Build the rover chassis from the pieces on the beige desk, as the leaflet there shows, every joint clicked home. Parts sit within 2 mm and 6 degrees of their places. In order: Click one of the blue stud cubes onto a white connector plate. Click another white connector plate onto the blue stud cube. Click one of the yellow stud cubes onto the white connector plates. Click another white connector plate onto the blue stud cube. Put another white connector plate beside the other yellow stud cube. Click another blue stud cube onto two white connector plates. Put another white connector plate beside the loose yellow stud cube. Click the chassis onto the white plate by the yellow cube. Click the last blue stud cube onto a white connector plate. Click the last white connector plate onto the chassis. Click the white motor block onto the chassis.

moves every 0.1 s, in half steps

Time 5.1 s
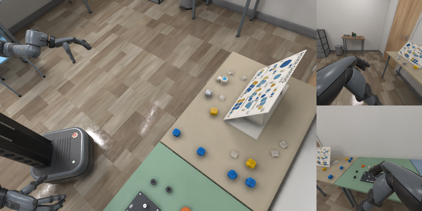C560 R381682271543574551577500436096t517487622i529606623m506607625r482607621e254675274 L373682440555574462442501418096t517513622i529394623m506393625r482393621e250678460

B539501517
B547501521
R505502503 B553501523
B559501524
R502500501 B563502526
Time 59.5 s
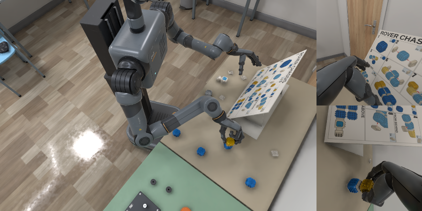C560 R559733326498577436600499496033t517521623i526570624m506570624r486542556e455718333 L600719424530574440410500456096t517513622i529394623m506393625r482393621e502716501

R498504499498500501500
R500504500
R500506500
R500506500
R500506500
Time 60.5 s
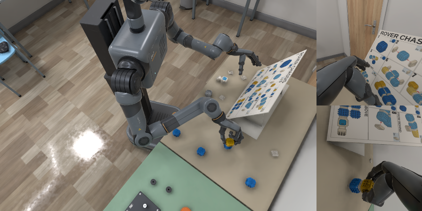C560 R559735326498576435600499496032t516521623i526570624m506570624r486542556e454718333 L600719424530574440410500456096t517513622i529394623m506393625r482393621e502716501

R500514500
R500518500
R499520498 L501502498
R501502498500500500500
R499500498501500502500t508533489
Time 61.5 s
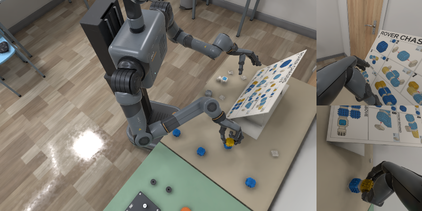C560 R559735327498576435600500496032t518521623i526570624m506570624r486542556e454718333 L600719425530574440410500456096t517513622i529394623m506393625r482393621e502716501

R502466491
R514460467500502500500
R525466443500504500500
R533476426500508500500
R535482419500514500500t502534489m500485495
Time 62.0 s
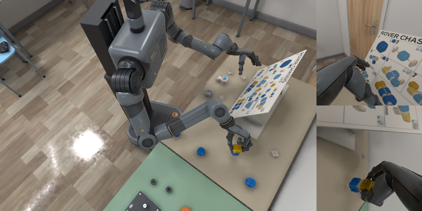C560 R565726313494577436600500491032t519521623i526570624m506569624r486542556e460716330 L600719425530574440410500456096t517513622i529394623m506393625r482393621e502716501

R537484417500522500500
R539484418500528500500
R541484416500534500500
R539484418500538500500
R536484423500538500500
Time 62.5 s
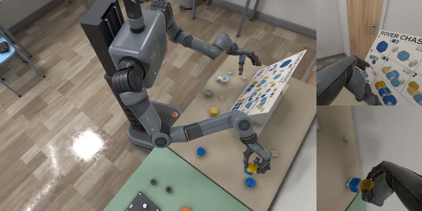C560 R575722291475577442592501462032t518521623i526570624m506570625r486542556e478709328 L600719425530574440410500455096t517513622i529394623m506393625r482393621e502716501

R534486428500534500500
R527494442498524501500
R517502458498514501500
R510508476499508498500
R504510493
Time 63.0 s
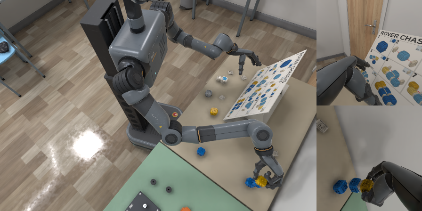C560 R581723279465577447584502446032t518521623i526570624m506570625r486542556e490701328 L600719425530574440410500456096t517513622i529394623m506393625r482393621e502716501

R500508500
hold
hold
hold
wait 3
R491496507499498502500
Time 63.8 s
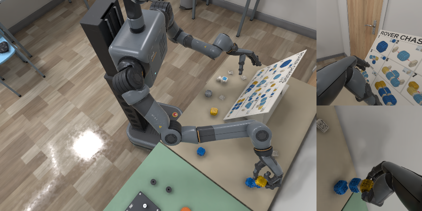C560 R580723279465577447585501447032t518521623i526570624m506570625r486542556e490701328 L600719425530574440410500456096t517513622i529394623m506393625r482393621e502716501

R484492511
R484500509
R487508506501498502500
R493510504t502534489i499484496m500484494
R498508501
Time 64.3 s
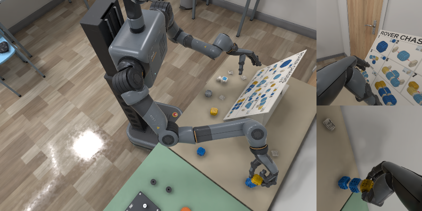C560 R577724281465576446586503448033t517521623i526570624m506570625r486542556e487703327 L600719425530574440410500456096t517513622i529394623m506393625r482393621e502716501

hold
hold
hold
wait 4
R501500502499502498500
R501500504498504494500
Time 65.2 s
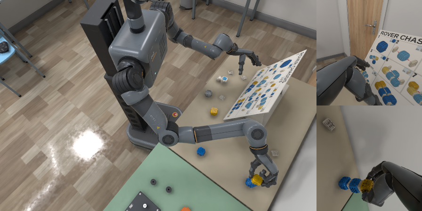C560 R577724281465576446585502448032t516521623i526570624m506570625r486542556e487704328 L600719425530574440410500456096t517513622i529394623m506393625r482393621e502716501

hold
R501500502
R500502500
R500504500
R500506500
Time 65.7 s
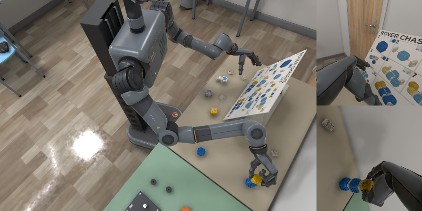C560 R577725281466577446585500447032t516521623i526570624m506570625r486542556e487704328 L600719425530574440410500456096t517513622i529394623m506393625r482393621e502716501

R500506500
R500506500
R500508500
R500510500
R498512501500500500500
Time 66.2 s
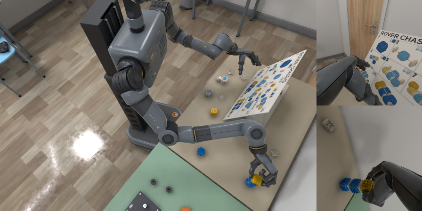C560 R578726282466577445585500447032t515521623i526570624m506570625r486542556e487704328 L600719425530574440410500456096t517513622i529394623m506393625r482393621e502716501

R498514499t506533489
R499514498
R499514498
R498518501
R498520501
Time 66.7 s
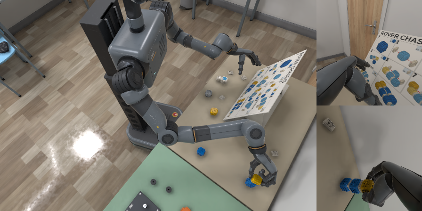C560 R578726282466576445585499447032t515521623i526570624m506570625r486542556e486704328 L600719425530574440410500456096t517513622i529394623m506393625r482393621e502716501

R499522498
R499524498
R501502498500500500500
R499502498502500501500
hold
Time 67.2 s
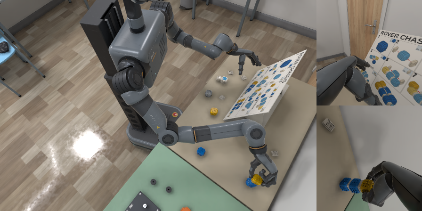C560 R578726281466576445585499447033t516521623i526570625m506570625r486542556e486704328 L600720425530574440410500456096t517513622i529394623m506393625r482393621e502716501

hold
hold
hold
hold
hold
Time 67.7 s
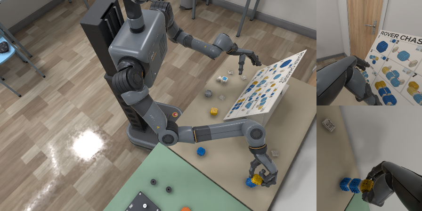C560 R578726282466577445585499447033t516521623i526570625m506570625r486542556e486704328 L600719425530574440410500456096t517513622i529394623m506393625r482393621e502716501

R494484502502500499500t506533489
R487464506506502498500
R472458520521510486500
R456468535537516475500
R450482537545520467500
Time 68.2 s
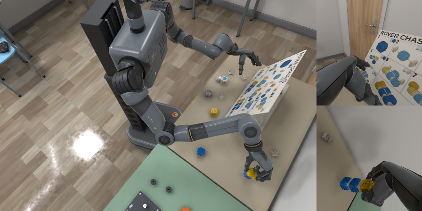C560 R571719287474590464580499440033t518521623i526570625m506570625r486542556e483707330 L600719425530574440410500456096t517513622i529394623m506393625r482393621e502716501

R453496532548522464500
R458510528547522462500
R461518525544522458500
R463526523544522456500e442538544
R464530521541522455500e426534533
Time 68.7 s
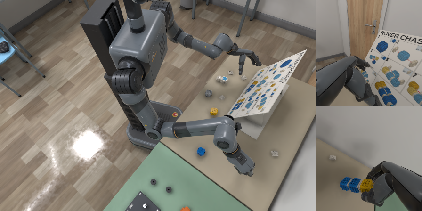C560 R562723296505600505567500426033t518521623i526570625m506570625r486542556e470718341 L600720425530574440410500456096t517513622i529394623m506393625r482393621e502716501

R466536520539522454500e410528528
R468540519536522452500e396522527
R466546520536522450500e384516531
R467550524533522449500e382508538
R468556526528520453500e392498545
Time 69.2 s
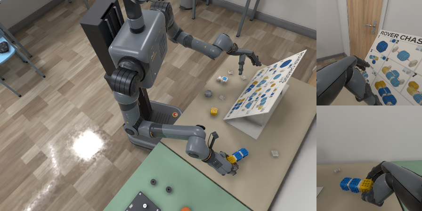C560 R554735303556577532549501413033t518521623i526570625m506570625r486542556e442724349 L600719425530574440410500456096t517513622i529394623m506393625r482393621e502716501

R469558523523516458500t503533489i499483495e411492546
R480552516513510473500e441492525
R492540508e473496508
R499522502501502498500e492498502
Re499500502
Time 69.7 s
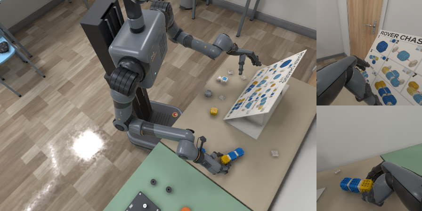C560 R551745306569564534543501410033t518521623i526570625m506570625r486542556e428722355 L600719425530574440410500456096t517513622i529394623m506393625r482393621e502716501

hold
hold
hold
R500500500
R500502500
R500504500499500496500
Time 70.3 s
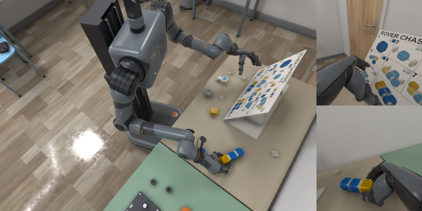C560 R551745306570563534543501410033t518521623i526570625m506570625r486542556e428722355 L600719425530574440410500456096t517513622i529394623m506393625r482393621e502716501

R498506501496500495500
R498508501496500493500t502533489
R498508501e490496494
R500508500e491496490
R500506500499500498500e497498497
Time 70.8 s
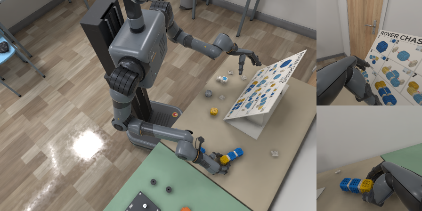C560 R551747306572561533543498410032t516521623i526570625m506570625r486542556e426722355 L600719425530574440410500456096t517513622i529394623m506393625r482393621e502716501

R500506500e501500502
R500500500
hold
hold
hold
hold
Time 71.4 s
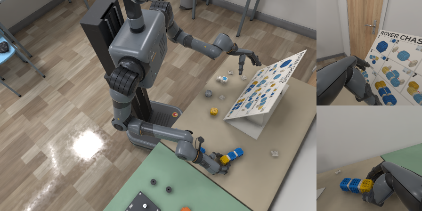C560 R551747306572561532543497410032t516521623i526570625m506570625r486542556e426722355 L600719425530574440410500456096t517513622i529394623m506393625r482393621e502716501

hold
Rt503531490i499485496m500485494
Rt501516497i500492499m500492498
Rt500499500i500501500m500499500
Rm500501500
Rt500499500i500502500m500502500
Rt500499500i500502500m500502500
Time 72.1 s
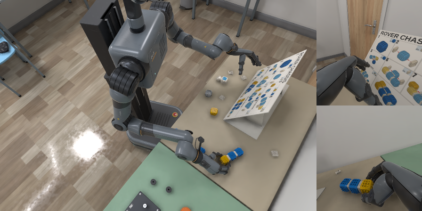C560 R551747306572561532543497410037t516518624i526572625m506572625r486542556e426722355 L600719425530574440410500456096t517513622i529394623m506393625r482393621e502716501

Rt500498500i500503500m500503500
Rt500493500i501508500m500508500r500499504
Rt500493500i501508500m500508500r500499505
Rr500499505
Rt500499500r500499506
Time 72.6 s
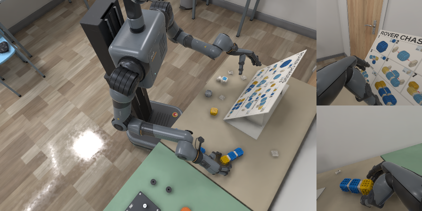C560 R551747306572561532543497410053t516512624i527581625m506581625r487541561e426722355 L600719425530574440410500456096t517513622i529394623m506393625r482393621e502715501

Rr500499505
hold
Rr500500502
hold
hold
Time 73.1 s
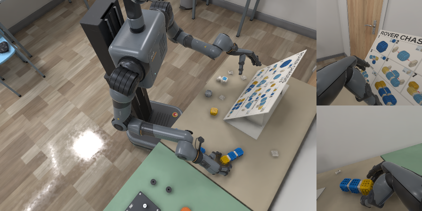C560 R551747306572561532543497410053t516512624i527581625m506581625r487540567e426722355 L600719425530574440410500456096t517513622i529394623m506393625r482393621e502715501

R488490495
R478478490
R475464484
R480458481
R506460477
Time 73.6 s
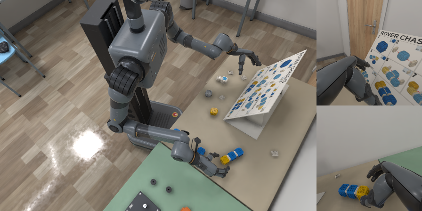C560 R546739302572561532543497410053t516512624i527582625m506581625r487540567e422720352 L600719425530574440410500456096t517513622i529394623m506393625r482393621e502715501

R529468479
R534478486
R524488491
R512494497
R502496499
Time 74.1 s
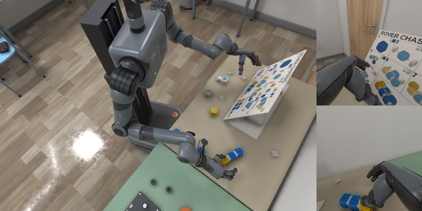C560 R552735299572561533543497410053t516512624i527582625m506581625r487540567e428720347 L600719425530574440410500456096t517513622i529394623m506393625r482393621e502715501

hold
hold
hold
Rt500497501i500504501m500496498
R500500500t500490501i501511501m500479488
Rt501482500i502517500m500466470
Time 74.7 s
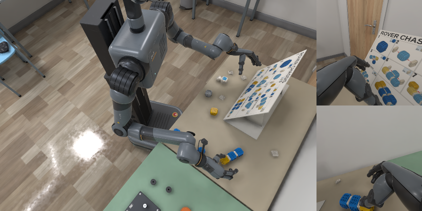C560 R552734299572561532543497410057t516505625i527590626m506566617r487540567e428720347 L600719425530574440410500456096t517513622i529394623m506393625r482393621e502715501

Rt501480498i502516499m500471462
Rt500486497i501512498m500485465
Rt500493498m500498483
Rm500499492
Rm500499497
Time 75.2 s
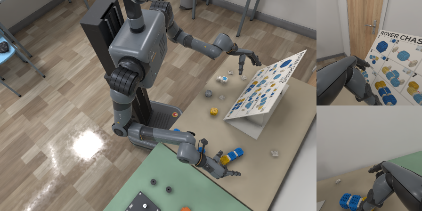C560 R552734299572561532543497410071t517487622i529605624m506545577r487540567e428720347 L600719425530574440410500456096t517513622i529394623m506393625r482393621e502715501

R504500501501498502500t500502501i500497501
R521498502499494504500t500508502i499492501m500500499
R543496505496488507500t500511502i499489501
R567494508492478515500t500511501i499488499
R586492511490470522500t500510497i499489494
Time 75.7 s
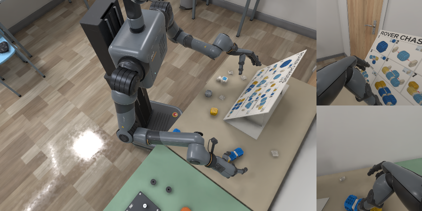C560 R564734301562568539554498416051t517500624i528590624m506544575r487540567e436719339 L600719425530574440410500456096t517513622i529394623m506393625r482393621e502716501

R594492511485464527500t500510492i499488487
R597494512479458529500t500511487i499489486
R595500513475454528500t500511487i499491491
R593506513472454527500t500509491i500497496
R593512513472454525500t500503496i500498499
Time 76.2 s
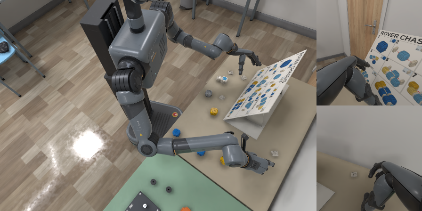C560 R589735305526588540584500445026t517517608i527575609m506544575r487540567e464706318 L600719425530574440410500455096t517513622i529394623m506393625r482393621e502716501

R594518515471454521500t500502499
R590522516471458516500i500499500
R582524516474464511500
R568520512481474505500
R551516511487484504500
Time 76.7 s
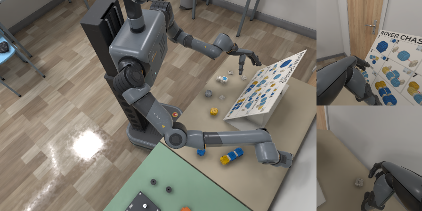C560 R609741308503597524597503475025t517518608i526574609m506544575r487540567e495691321 L600720425530574440410500455096t517513622i529394623m506393625r482393621e502716501

R534510509490490503500
R518506505
R507504502498498499500
hold
hold
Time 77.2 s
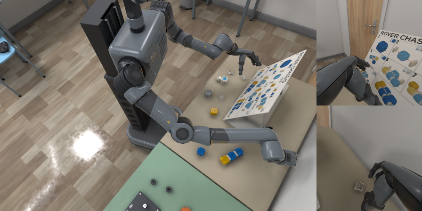C560 R613742309502598521598503478025t517518608i526574609m506544575r487540567e501687325 L600719425530574440410500456096t517513622i529394623m506393625r482393621e502716501

hold
hold
R502506506
R505514511
R507520517500502500500
R507524519
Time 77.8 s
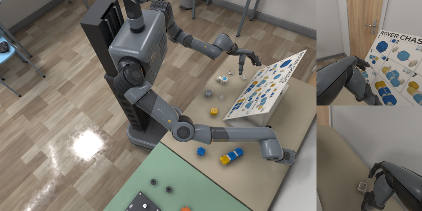C560 R614745311502598521597503478025t517518608i526574609m506544575r487540567e502688327 L600719425530574440410500456096t517513622i529394623m506393625r482393621e502715501

R506528513500502500500
R505528509
R501522504499502498500
R501514502
R500508500
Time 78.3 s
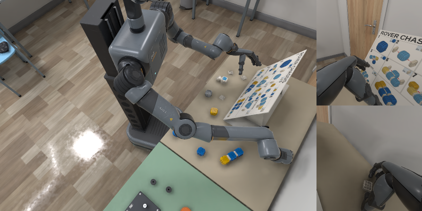C560 R615751313503598521597502476025t517518608i526574609m506544575r487540567e504689330 L600720425530574440410500456096t517513622i529394623m506393625r482393621e502716501

hold
hold
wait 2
R498502499
R498506499500498500500
R500508500
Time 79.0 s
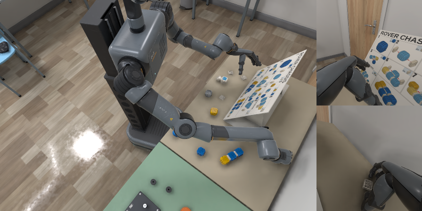C560 R614752313503598521597502477025t517518608i526574609m506544575r487540567e504689330 L600719425530574440410500456096t517513622i529394623m506393625r482393621e502716501

R501508502
R500508500
R500508500
R500500500t500501500
hold
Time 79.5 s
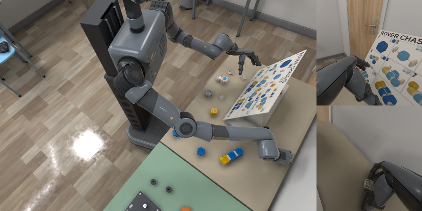C560 R614753313503598521597502477024t517518608i526574609m506544575r487540567e505688331 L600719425530574440410500456096t517513622i529394623m506393625r482393621e502715501

hold
hold
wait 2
Rt500504500i500496500
Rt500505500i500495500
R500502500i500495500
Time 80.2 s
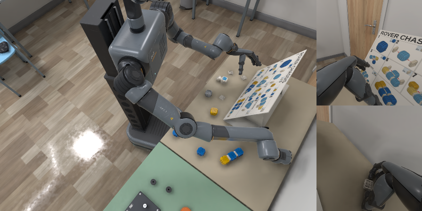C560 R615753313503598521597502477019t517522608i526571609m506544575r487540567e505688331 L600719425530574440410500456096t517513622i529394623m506393625r482393621e502716501

Ri500495500
Ri500495500
R500502500t500502500i500495500
R500504500t500503500i500495500
Rt499500500i500499500
